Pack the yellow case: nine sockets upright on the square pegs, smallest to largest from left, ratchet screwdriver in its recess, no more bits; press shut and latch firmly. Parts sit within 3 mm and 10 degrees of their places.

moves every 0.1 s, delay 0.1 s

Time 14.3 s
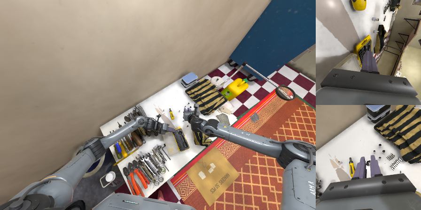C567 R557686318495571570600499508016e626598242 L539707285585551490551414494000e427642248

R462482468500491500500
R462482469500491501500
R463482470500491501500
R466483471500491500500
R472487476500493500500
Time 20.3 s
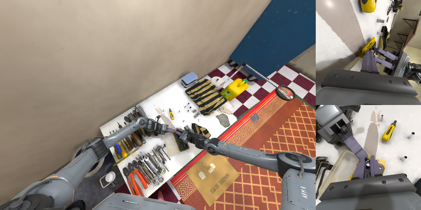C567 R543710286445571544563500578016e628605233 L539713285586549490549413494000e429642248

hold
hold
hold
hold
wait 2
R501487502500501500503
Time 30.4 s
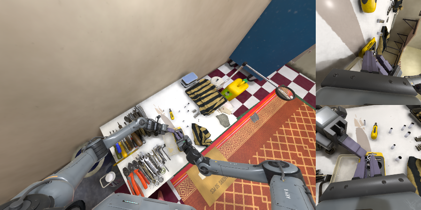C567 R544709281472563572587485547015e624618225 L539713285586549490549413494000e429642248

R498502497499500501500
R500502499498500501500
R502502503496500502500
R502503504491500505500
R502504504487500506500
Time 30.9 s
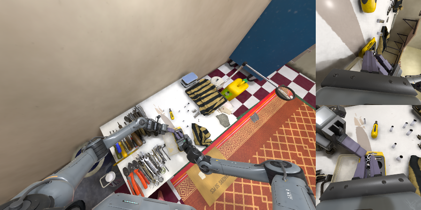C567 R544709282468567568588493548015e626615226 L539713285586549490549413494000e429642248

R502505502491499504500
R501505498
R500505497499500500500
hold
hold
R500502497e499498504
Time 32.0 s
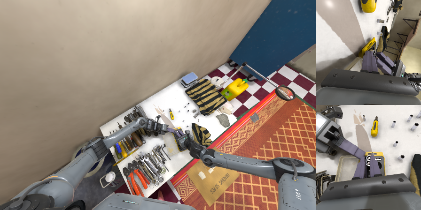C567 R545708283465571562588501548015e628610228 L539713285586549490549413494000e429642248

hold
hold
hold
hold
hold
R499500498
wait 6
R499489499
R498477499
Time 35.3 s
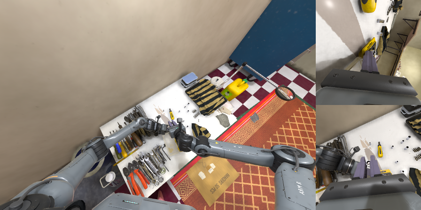C567 R530680294477570567594500533015e624607238 L539713285586549490549413494000e429642247

R514524483508494499500
R519529480510493499500
R521532479511493498500e503518477
R520531479511493498500e502521472
R516529481510494499500
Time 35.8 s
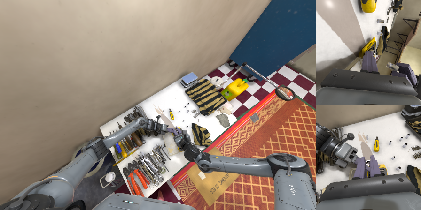C567 R540695284469558575589490544015e625613229 L539713285586549490549413494000e429642248

R513525485508495499500e499515482
R508522492504497499500e498513484
R504519497e496510491
R501515501500500500500
R500512501
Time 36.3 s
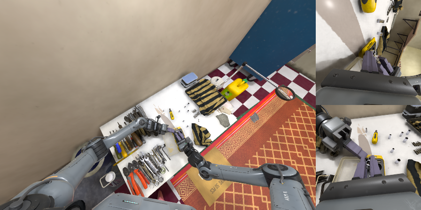C567 R544707280466553578587486547015e623620222 L539713285586549490549413494000e429642248

R500508500
R499504499
R499502498
R499502497
R500502499499500501500
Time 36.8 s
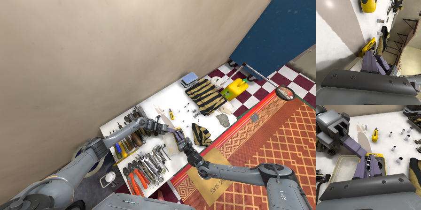C567 R544709281466552578587486547015e622621222 L539713285586549490549413495000e429642248

R501503502496499502500
R502504503490499504500
R503505504486500506500
R502505502490501504500
R501506498
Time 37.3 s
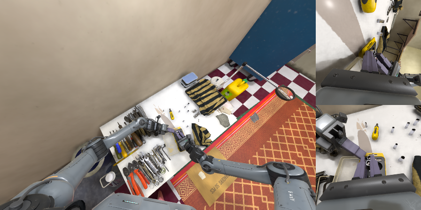C567 R545709282461561570587500549015e626615224 L539713285586549490549413495000e429642247

hold
hold
R499503497
R499501498
R500499498
R500497499
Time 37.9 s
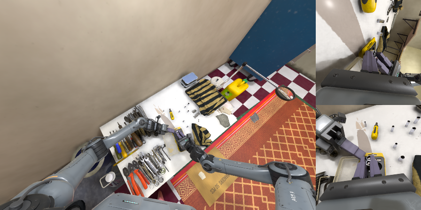C567 R545709282462561569587500548015e627615224 L539713285586549490549413495000e429642248

hold
hold
R499500499
hold
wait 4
R499489499
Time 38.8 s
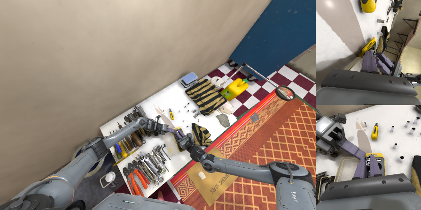C567 R545708282462561569587500548015e627614224 L539713285586549490549413494000e429642248

R498476499
R495467503500501500500
R490463507500503500500
R481464513500506500500e498495511
R475469517500508500500e489503518
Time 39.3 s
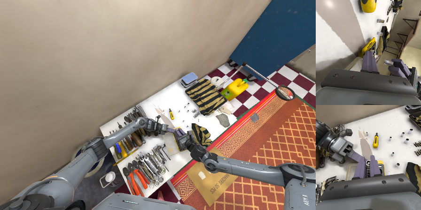C567 R541691286465561571590500544015e630609225 L539713285586549490549413494000e429642248

R473473518500508500500e485507519
R476475516500508501500e484508518
R482481513500506500500
R487487508500504500500
R493494503
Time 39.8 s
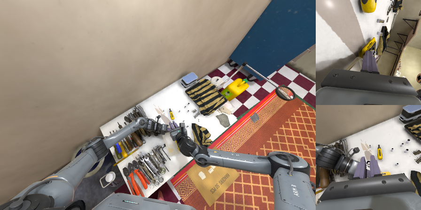C567 R529679294474561575595500533015e623612234 L539713285586549490549413494000e429642248

hold
hold
hold
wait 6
R504507495502498499500
R509515490505496499500
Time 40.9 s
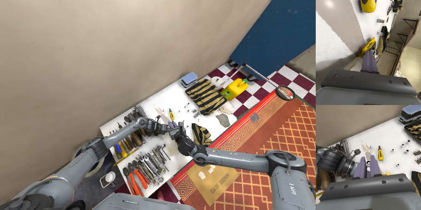C567 R529679294474561575595500533015e623612234 L539713285586549490549413494000e429642248

R515524484507494499500
R519530479508493498500
R520533477509492497500
R518532478509491498500
R516529482508493498500
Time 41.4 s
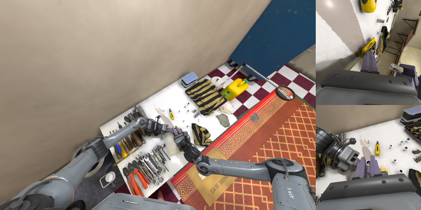C567 R539693285466551579589491544015e625616225 L539713285586549490549413494000e429642248

R514526486506495498500
R508522492504497499500
R504518498e493507502
R501515500500499500500
R500512501
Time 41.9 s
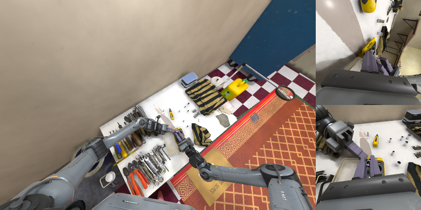C567 R544706280461545581586485549015e622621223 L539713285586549490549413494000e429642248

R500508500
R499504499
R498502497
R498502496
R500503499498500501500
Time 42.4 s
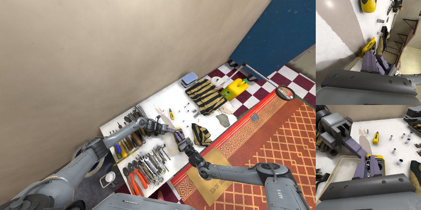C567 R544709280461545580586485550015e621622223 L539713285586549490549413494000e429642248

R502503502495500502500
R502504504490500504500
R503505505487501506500
R502506502491501504500
R501506499
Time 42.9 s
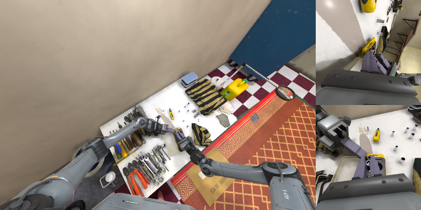C567 R545709282457553574586499551015e625617225 L539713285586549490549413494000e429642247

R500506497498500499500
hold
hold
R500503498
R500501498
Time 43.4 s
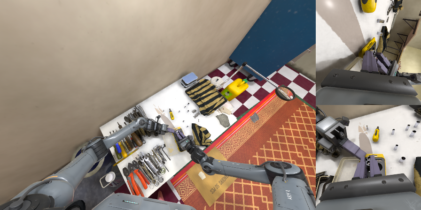C567 R545709282457553573586500551015e625616225 L539713285586549490549413495000e429642247

R500499498
R500497499
R499497500
hold
hold
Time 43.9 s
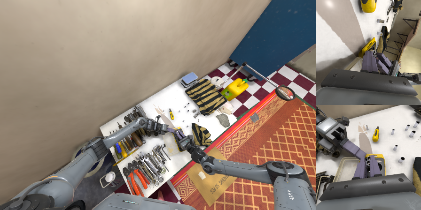C567 R545708282458554572586500551015e626616225 L539713285586549490549413494000e429642248

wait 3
R499500497505500498500
R498499496510500495500
R497500495511500495500
R497500496509500496500
R498502497505500498500
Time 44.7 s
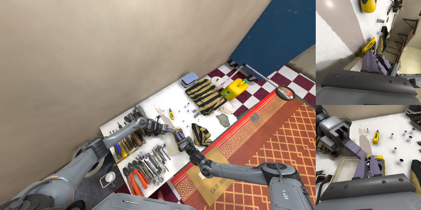C567 R544707281460547579586488550015e622621223 L539713285586549490549413494000e429642248

R499504498502500499500
R499504497
R498502497
R500502499498500501500
R501502502495500503500
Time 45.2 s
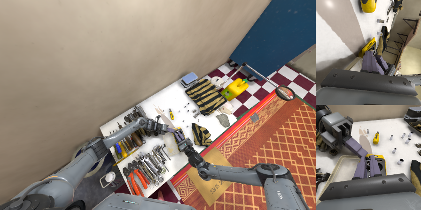C567 R544709280461545580586485549015e621622222 L539713285586549490549413494000e429642248

R502504504490500505500e510489500
R502504504487500506500e512487499
R501505502491500504500
R500506499496500501500
hold
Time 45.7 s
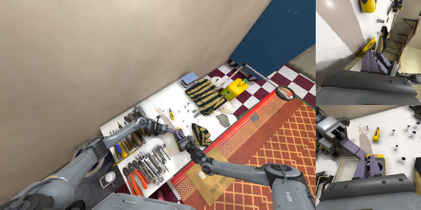C567 R545709282457553573586500551015e625618222 L539713285586549490549413495000e429642247

hold
R498504497500500496500
R497502498501500494500
R498502498501500496500
hold
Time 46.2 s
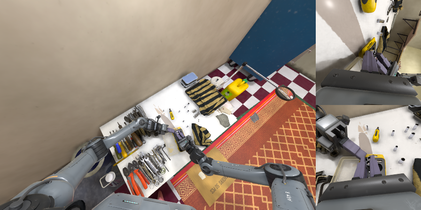C567 R544709282460553574586494551015e624618223 L539713285586549490549413495000e429642248

R500502499
R500502499499499501500
R501502499499500503500
R501502499498500504500
R501502499498500504500
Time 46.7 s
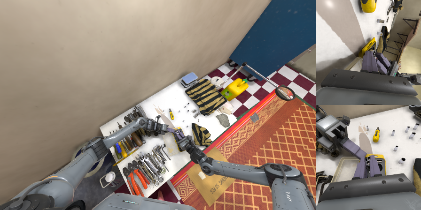C567 R544709282457553574586499551015e625618222 L539713285586549490549413494000e429642248

R501502499498501504500
hold
hold
R501502499498500504500
R502501500497500507500
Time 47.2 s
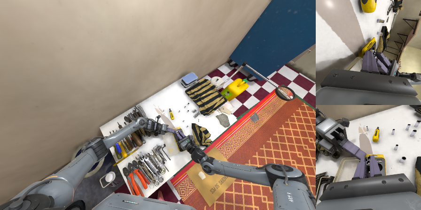C567 R545709283454551573586505550015e626617222 L539713285586549490549413494000e429642248

R502501500497500507500
R502501500498501506500
R500501499499501504500
hold
R498502497
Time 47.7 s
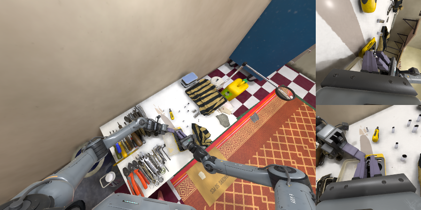C567 R546709283450549572586514549015e626617221 L539713285586549490549413494000e429642248

R497502497
R497502496500499499500
R496502496500499497500
R497502496500499495500
R496502496501499494500
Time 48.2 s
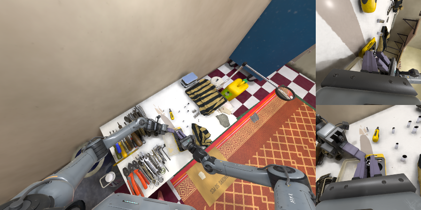C567 R545709283452550572586510550015e626617221 L539713285586549490549413495000e429642247

R497503496502500494500
R497503496502500496500
R498503496503499498500
R499502495503499500500
R499503495504500501500
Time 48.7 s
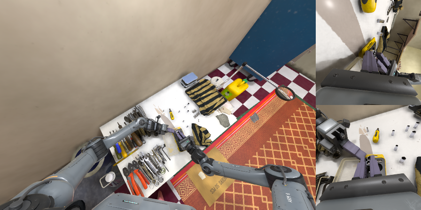C567 R545709282455548575586502551015e625619221 L539713285586549490549413495000e429642247

R499503496504500502500
R499503496504499501500
R499504497503499501500
R499504497
R499504498500500500500
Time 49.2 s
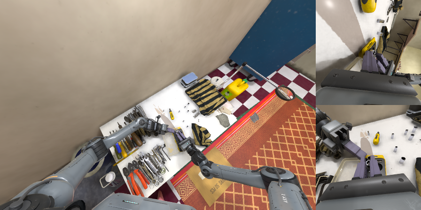C567 R545708281453541578586500551015e623622219 L539713285586549490549413494000e429642248

hold
hold
R499503498499501499500
R499502499499503499500
R499502499499504500500
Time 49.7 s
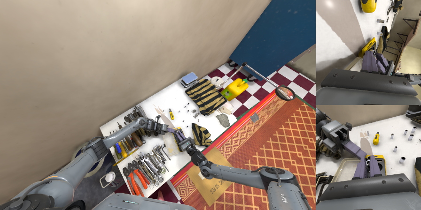C567 R545708281455541580587500549015e623622219 L539713285586549490549413494000e429642248

R500502499499504500500
R499502498499504500500
R499502498499505500500
R499502498499505500500
R499502498499504500500
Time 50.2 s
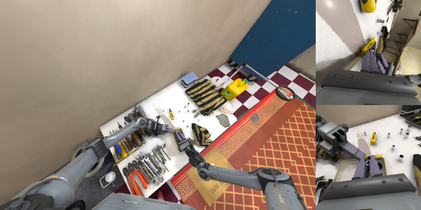C567 R545708281462541583591500541015e621625217 L539713285586549490549413494000e429642248

hold
R499502498
hold
hold
R499502498500497500500
R498502498500494500500
